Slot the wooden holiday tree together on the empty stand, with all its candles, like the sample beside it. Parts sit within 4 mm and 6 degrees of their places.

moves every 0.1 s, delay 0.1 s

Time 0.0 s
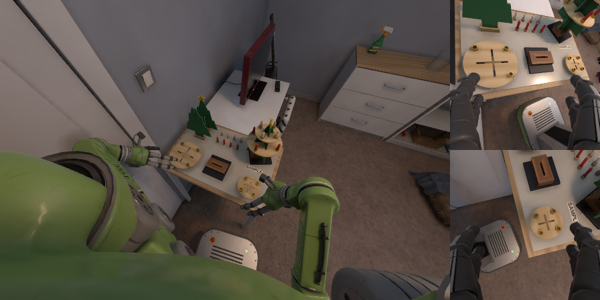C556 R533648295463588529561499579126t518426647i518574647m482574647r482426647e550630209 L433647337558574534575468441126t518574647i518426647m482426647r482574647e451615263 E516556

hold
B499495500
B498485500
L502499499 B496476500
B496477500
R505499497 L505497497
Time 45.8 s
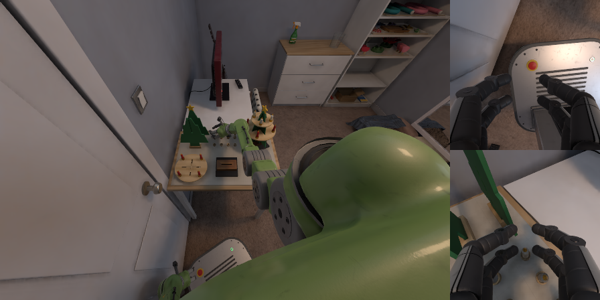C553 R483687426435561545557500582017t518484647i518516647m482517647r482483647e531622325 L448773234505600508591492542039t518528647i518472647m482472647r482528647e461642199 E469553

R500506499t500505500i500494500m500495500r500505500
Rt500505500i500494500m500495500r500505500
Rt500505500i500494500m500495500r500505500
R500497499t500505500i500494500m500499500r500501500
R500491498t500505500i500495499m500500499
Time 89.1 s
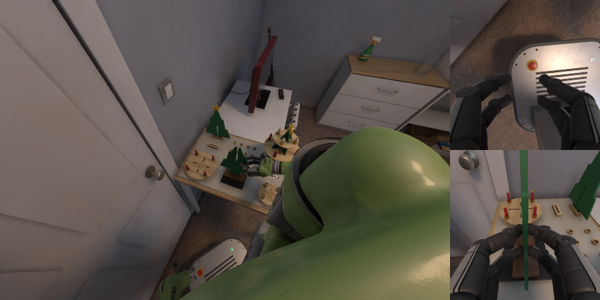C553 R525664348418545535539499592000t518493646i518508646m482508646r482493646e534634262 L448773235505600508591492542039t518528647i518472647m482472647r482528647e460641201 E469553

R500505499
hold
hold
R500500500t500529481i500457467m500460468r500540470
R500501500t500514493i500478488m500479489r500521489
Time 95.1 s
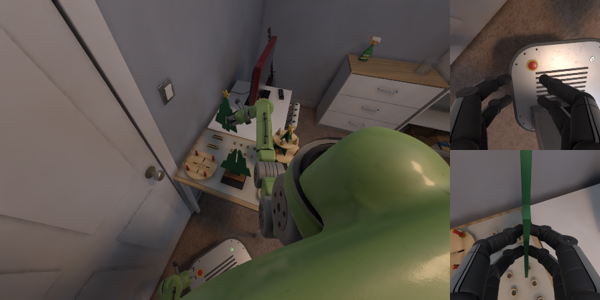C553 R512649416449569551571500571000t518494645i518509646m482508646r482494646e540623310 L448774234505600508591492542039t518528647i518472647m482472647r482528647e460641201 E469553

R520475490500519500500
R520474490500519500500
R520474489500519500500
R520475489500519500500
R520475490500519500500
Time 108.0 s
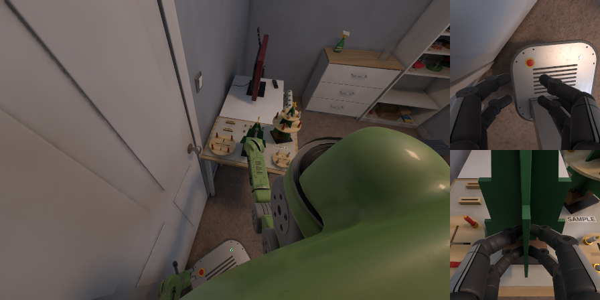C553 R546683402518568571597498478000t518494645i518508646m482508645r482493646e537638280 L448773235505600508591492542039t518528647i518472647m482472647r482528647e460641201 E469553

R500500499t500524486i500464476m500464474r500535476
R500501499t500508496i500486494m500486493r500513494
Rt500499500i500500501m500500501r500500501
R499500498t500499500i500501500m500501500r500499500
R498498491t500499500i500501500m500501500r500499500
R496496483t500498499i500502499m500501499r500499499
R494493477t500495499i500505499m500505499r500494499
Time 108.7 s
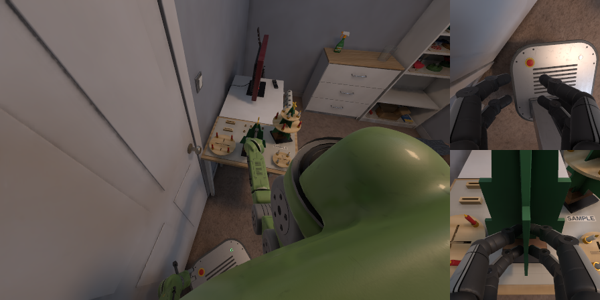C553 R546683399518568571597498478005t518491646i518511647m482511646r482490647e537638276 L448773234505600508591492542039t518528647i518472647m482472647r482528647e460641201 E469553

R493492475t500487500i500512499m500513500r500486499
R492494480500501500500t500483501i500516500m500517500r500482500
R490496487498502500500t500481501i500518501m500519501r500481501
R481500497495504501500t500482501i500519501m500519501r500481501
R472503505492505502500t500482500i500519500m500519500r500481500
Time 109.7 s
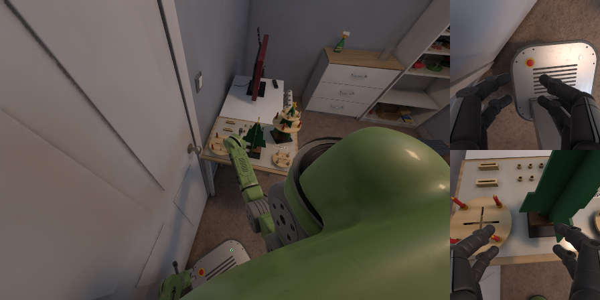C553 R519682396518580557596498471097t518443647i518556647m482558647r482444647e530633289 L448773235505600508591492542039t518528647i518472647m482472647r482528647e460641201 E469553

R457516516493498503500t500488500i500515499r500485499
R459520515494498503500t500492500
R463522513495497503500t500495500
R473518511496498502500t500497500i500501500r500499500
R483513508497499502500
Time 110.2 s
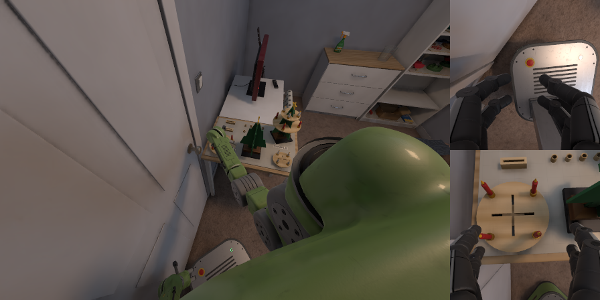C553 R497693404513587547597499475126t518426647i518574646m482574647r482427646e519627306 L448773234505600508591492542039t518528647i518472647m482472647r482528647e460641201 E469553

R492506504
hold
hold
hold
hold
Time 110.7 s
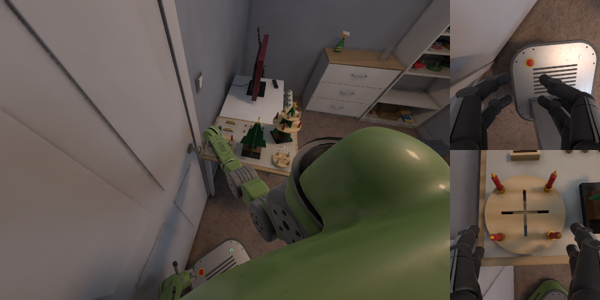C553 R493696406512588545597500475126t518426647i518574647m482574647r482426646e518626308 L448773234505600508591492542039t518528647i518472647m482472647r482528647e460641201 E469553

hold
R501500500
R501500500
hold
hold
R501509498500499500500
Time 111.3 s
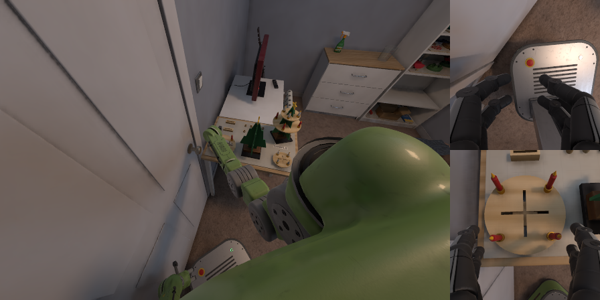C553 R493696406512588545597500475126t518426647i518574647m482574647r482426646e518626309 L448773234505600508591492542039t518528647i518472647m482472647r482528647e460641201 E469553

R501518498
R500521498
R500521499
R500519499
R500516499
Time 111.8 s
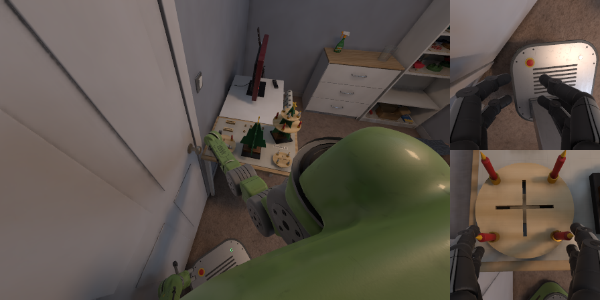C553 R493707405511589545597500476126t518426647i518574647m482574647r482426646e517627311 L448773234505600508591492542039t518528647i518472647m482472647r482528647e460641201 E469553

R500512499
R501508499
R501504499
hold
hold
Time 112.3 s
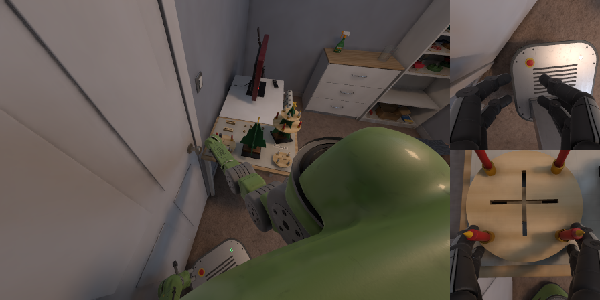C553 R494712405511588545597500476126t518425647i518574647m482574647r482426646e516627312 L448773234505600508591492542039t518528647i518472647m482472647r482528647e460641201 E469553

Rt500501500i500497500m500497500r500503500
Ri500491500m500492500r500509500
Ri500488500m500489499r500512500
Ri500488500m500490499r500512500
R500499499i500503500m500496499r500504500
Ri500502501m500501500r500501500
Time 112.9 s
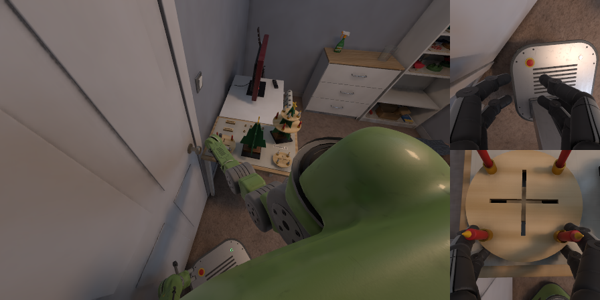C553 R494712405511589545597500476124t519425646i518565646m482562646r482437646e516627312 L448773234505600508591492542039t518528647i518472647m482472647r482528647e460641201 E469553

Rt500505502i500492502m500495502r500506502
Rt500509503i500483502m500488502r500512502
Rt500510503i500482502m500485502r500514502
R500496499t500510503i500485502m500489502
R500492499i500485502m500491501
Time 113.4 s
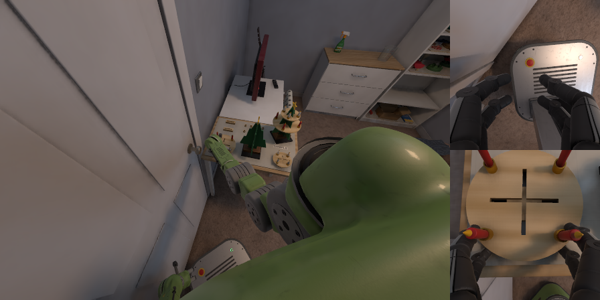C553 R493711405511589545597500476122t519427647i518565647m482559648r482441647e516627312 L448773234505600508591492542039t518528647i518472647m482472647r482528647e460641200 E469553

R500490499
R501490499i500484502
R501490500
R500491500
R500494499
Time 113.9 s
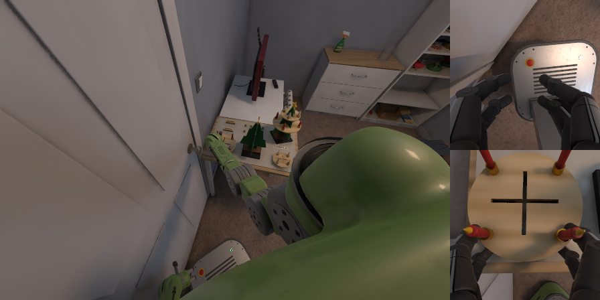C553 R493707406511589545597500476122t519428647i518565646m482559647r482441647e517627310 L448773234505600508591492542039t518528647i518472647m482472647r482528647e460641201 E469553

hold
R500498499
hold
hold
hold
R501491499t498509503i501483503r501510501
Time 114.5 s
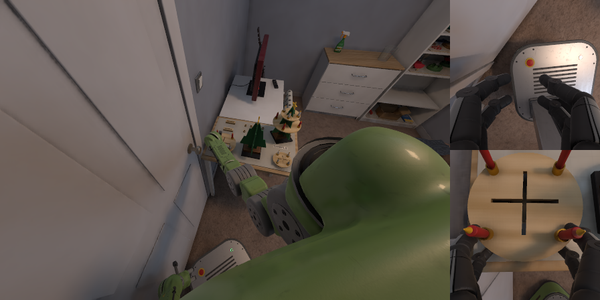C553 R493706405511589545597500476122t519428647i518565646m482559647r482441647e517627310 L448773234505600508591492542039t518528647i518472647m482472647r482528647e460641200 E469553

R501481499
R503471497501499500500
R506465495
R509459494501498499500
R512455493e508500489
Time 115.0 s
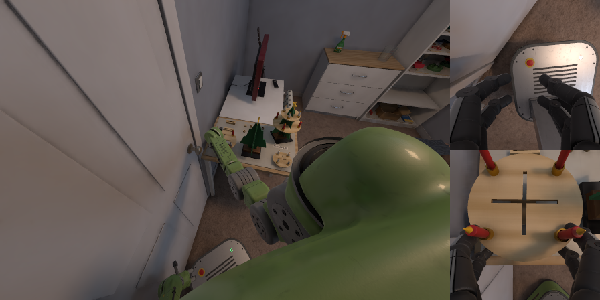C553 R495693404510588546597500478122t519427647i518565646m482558647r482441647e520627304 L448773234505600508591492542039t518528647i518472647m482472647r482528647e460641200 E469553

R514454493500498500500e508500491
R515454494500498500500
R516455495
R516455495501499500500i501482503m501493501r501510501
R516455494501498500500
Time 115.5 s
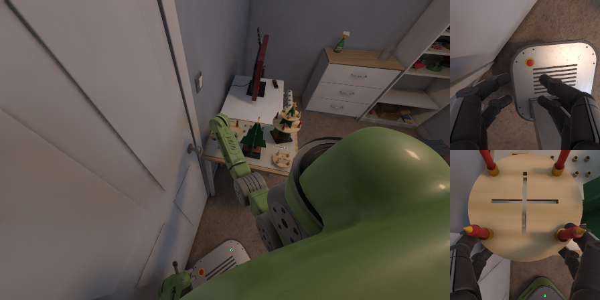C553 R503668401509588547598500481122t519427647i518565646m482558647r482441647e525625300 L448773234505600508591492542039t518528647i518472647m482472647r482528647e460641201 E469553

R516454493
R515454493500499499500
R515455494500498499500
R516458494
R519462495500499500500
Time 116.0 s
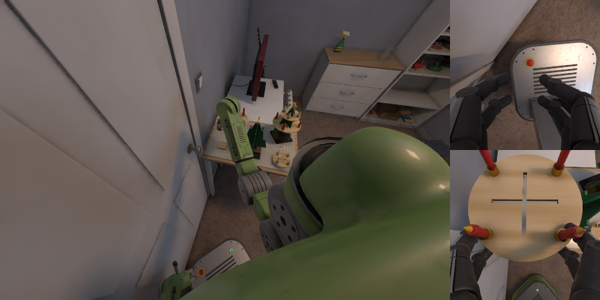C553 R511644398508587548599500485122t519427647i518565646m482558647r482441647e527619300 L448773234505600508591492542039t518528647i518472647m482472647r482528647e460641201 E469553

R523471496
R528479496
R536486496501501500500
R542491497501502500500
R543496496501503499500
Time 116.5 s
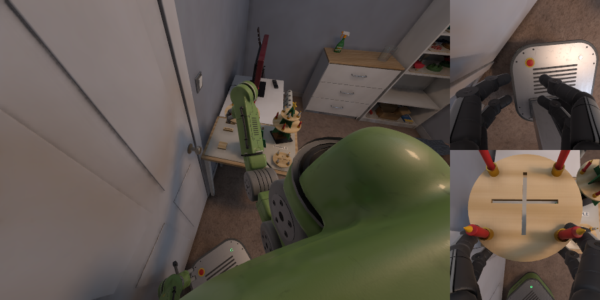C553 R527632396507587549599500485122t519427647i518565646m482558647r482441647e533616300 L448773234505600508591492542039t518528647i518472647m482472647r482528647e460641201 E469553

R541501496501503499500
R533505496e510506496
R523507496500502500500t499508502i501481503m501493501r501509501e507507497
R512510497e503507497
R504509498e501506496
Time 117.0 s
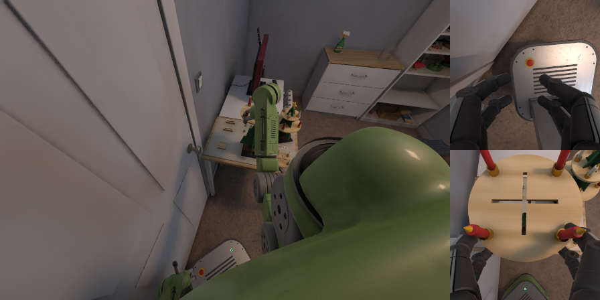C553 R545634395509587548598501481122t519427647i518565646m482558647r482441647e538618298 L448773234505600508591492541039t518528647i518472647m482472647r482528647e460641200 E469553

R501505499501500499500e500504498
Le498498504
hold
Ri501482503m501494501r501510501
hold
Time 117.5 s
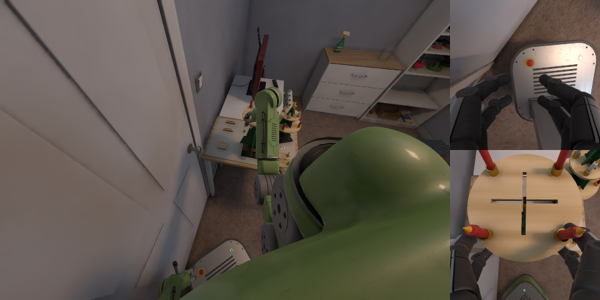C553 R545637395510587549598500481122t519427647i518565646m482558647r482441647e538619297 L448773234505600508591492542039t518528647i518472647m482472647r482528647e460641201 E469553

hold
R499498498
hold
hold
Rt498509503i501482503m501494501r501510502
Ri501482503m501494501r501510502
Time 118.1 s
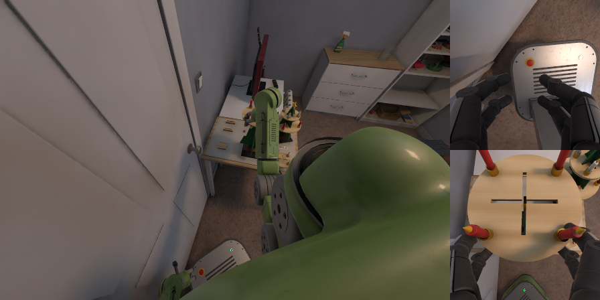C553 R545636395510587549598500481122t519427647i518565647m482558647r482441647e538619297 L448773234505600508591492542039t518528647i518472647m482472647r482528647e460641201 E469553

Ri501482503m501494501r501510502
Ri501482503m501494501r501510501
R501500499i501482503m501494501r501510501
R501502499
R500502498
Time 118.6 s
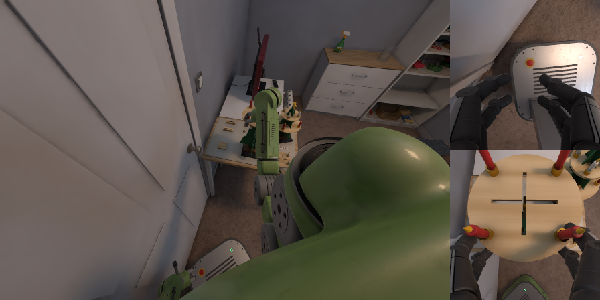C553 R545637395510587549598500481122t518427647i518565647m482558647r482441647e538619297 L448773234505600508591492542039t518528647i518472647m482472647r482528647e460641201 E469553

R500502498
R500502499
R500501499
hold
hold
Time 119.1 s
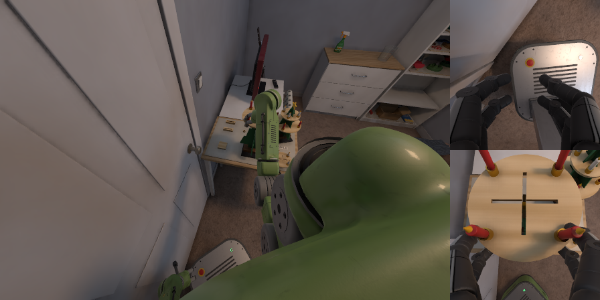C553 R546638395510587549598500481122t518427647i518565647m482558647r482441647e538620296 L448773234505600508591492542039t518528647i518472647m482472647r482528647e460641201 E469553

Rt499509503i501482503m501494501r501509501
hold
R499499498501500500500
R499501498503500501500
R500505498503500501500
R500512497502500500500
R500516498
R500516499
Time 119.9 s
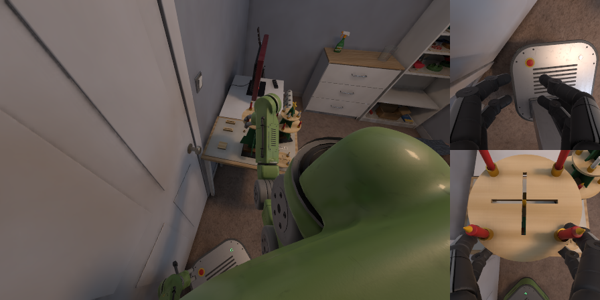C553 R545643395509585551598501480122t518427647i518565647m482558647r482441647e538623293 L448773234505600508591492542039t518528647i518472647m482472647r482528647e460641201 E469553

R500514499
R500510499
R500506498
hold
hold
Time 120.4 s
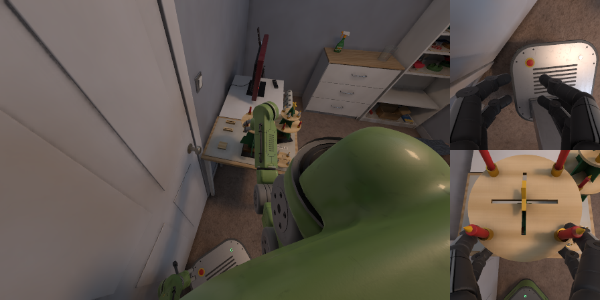C553 R545649395509585551598501481122t518427647i518565647m482558647r482441647e538625291 L448773234505600508591492542039t518528647i518472647m482472647r482528647e460641201 E469553

hold
R500499499
R499500498
R499500498
R500500499
R500501499
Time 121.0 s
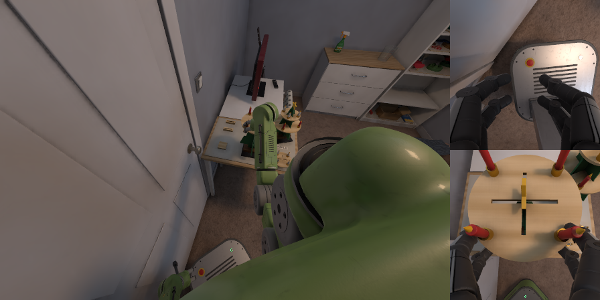C553 R545649394509585551598501481122t518427647i518565647m482558647r482441647e538625291 L448773234505600508591492542039t518528647i518472647m482472647r482528647e460641201 E469553

R500502499
hold
R500500499
hold
hold
R500504498
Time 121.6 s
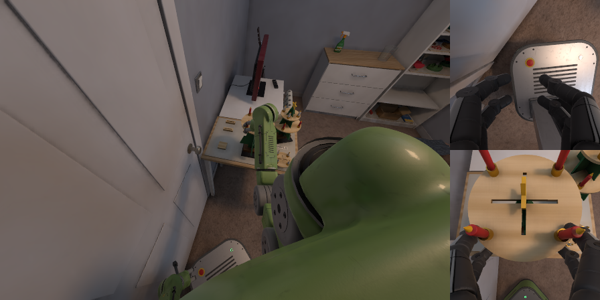C553 R545650394509585551598501481122t518427647i518565647m482558647r482441647e538626291 L448773234505600508591492542039t518528647i518472647m482472647r482528647e460641201 E469553

R500511498
R500515499
R499516499
R499518499
R500517499e500508496
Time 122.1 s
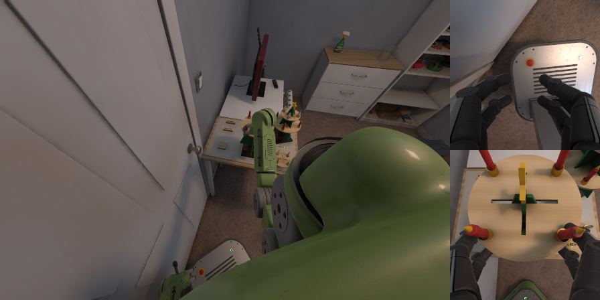C553 R545658394509585551598501481122t518427647i518565647m482558647r482441647e538628289 L448773234505600508591492542039t518528647i518472647m482472647r482528647e460641201 E469553

R500517498e500509497 Le501501499
R500517499
R499517499
R500518499
R500517499
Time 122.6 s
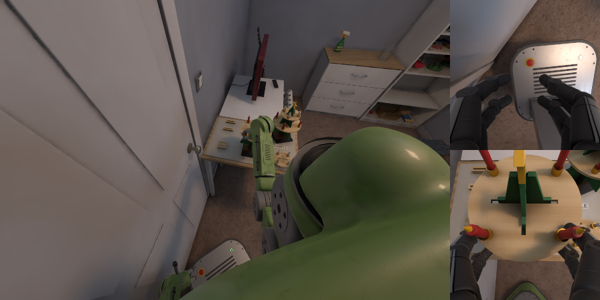C553 R545668394509585551598501480122t518427647i518565647m482558647r482441647e538631287 L448772234505600508591492542039t518528647i518472647m482472647r482528647e460640201 E469553

R500517498
R500516498
R499515499501500500500
R499511499
R500509498
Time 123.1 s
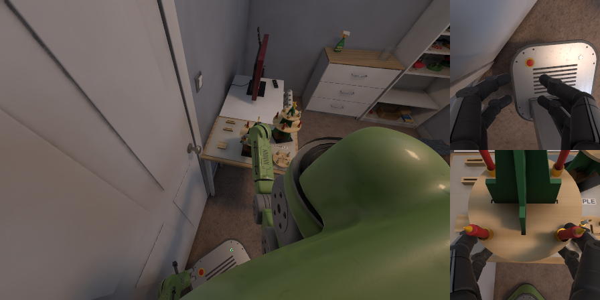C553 R545677395509585552598501481122t518427647i518565647m482558647r482441647e537633286 L448772234505600508591492542039t518528647i518472647m482472647r482528647e460640201 E469553

R500506499
R500505499
hold
hold
R500499499
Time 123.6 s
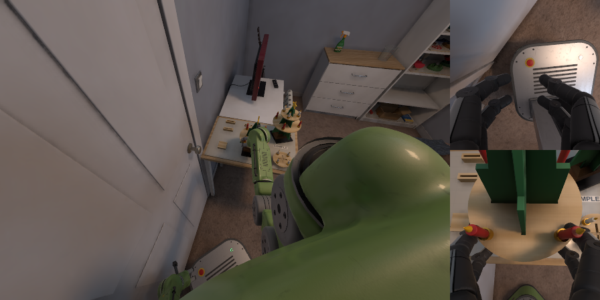C553 R545680394509585552598501480122t518427647i518565647m482558647r482441647e538634285 L448772234505600508591492542039t518528647i518472647m482472647r482528647e460640201 E469553

hold
hold
hold
R500498499t499505502i500491502m500497501r501504501
Rt500499500i500500501m500500501r500500501
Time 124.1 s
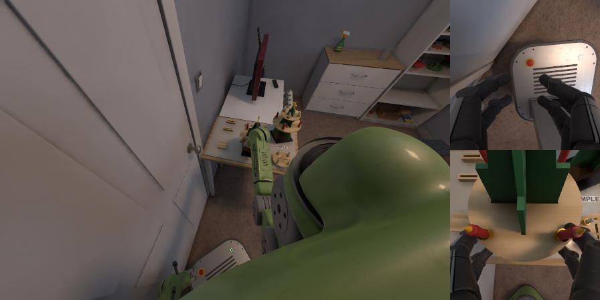C553 R545680394509585552598501481122t518427647i518565647m482558648r482441647e538634285 L448772234505600508591492542039t518528647i518472647m482472647r482528647e460640201 E469553

R500498499i500501500m500501500r500499500
Rt500498500i500501500m500501500r500499500
Ri500501500m500502500r500498500
R500498498t500498500i500502500m500503500r500497500
R499492495t500499500i500507500m500514499r500487499
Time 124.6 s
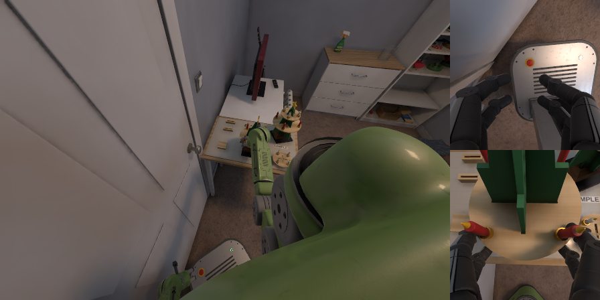C553 R545680394509585552598501481126t519424647i518568646m482561648r482438647e538634285 L448772234505600508591492542039t518528647i518472647m482472647r482528647e460640201 E469553

R498486491t500501500
R497485486t500502500i500504500
R497487482t500502500
R497490480
R497494479
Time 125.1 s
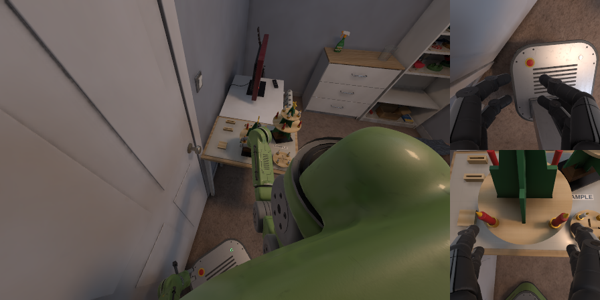C553 R544673387509585552598501481126t519426647i518574646m482574647r482426646e537633278 L448773235505600508591492542039t518528647i518472647m482472647r482528647e460640201 E469553

R501496484498500500500
R507498490496500501500t500503500i500497500m500497500r500504500
R521501498494500501500t500509500i500491500m500492500r500509500
R534503503491499501500t500512500i500488500m500489500r500512500
R544504501492499501500t500511500i500488500m500489500r500512500
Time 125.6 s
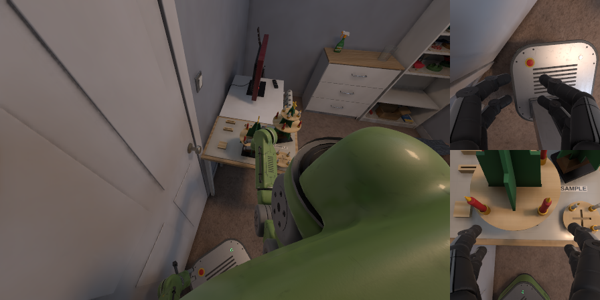C553 R552673383508589544598501481117t519434647i518566647m482566647r482434647e539632280 L448773235505600508591492542039t518528647i518472647m482472647r482528647e460640201 E469553

R551505495495499501500t500508500i500488500m500489500r500512500
R551509489498500500500t500506500i500490500m500490500r500505500
R549512487502501499500t500505500i500495500m500496500r500505500
R545519491504502498500t500505500i500497500m500496500r500504500
R541527497505503498500t500497500i500496500m500497500r500505500
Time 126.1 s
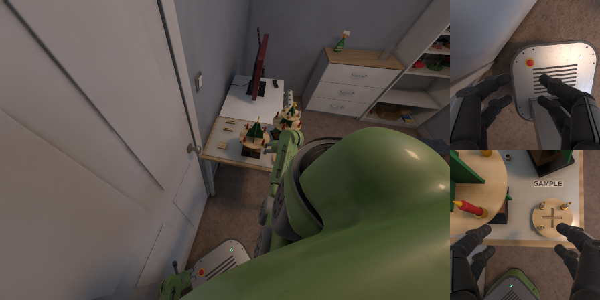C553 R579680378507590543598501481094t519444647i518554647m482555647r482445647e544633282 L448772235505600508591492542039t518528647i518472647m482472647r482528647e460640201 E469553

R537534500504503498500t500501500i500489500m500489500r500511500
R532537502503503498500i500499500m500499500r500501500
R524532502503503498500t500504500i500499500m500498500r500502500
R514523500t500503500i500505500m500504500r500495500
R506512499r500497500
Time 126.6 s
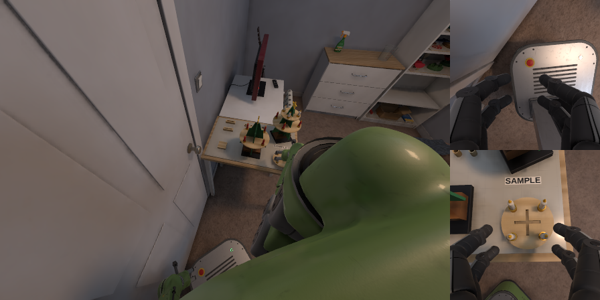C553 R594697379511588547597501477088t519446647i518550647m482550647r482450647e547636284 L448772234505600508591492542039t518528647i518472647m482472647r482528647e460640200 E469553

hold
hold
hold
hold
hold
R499500500
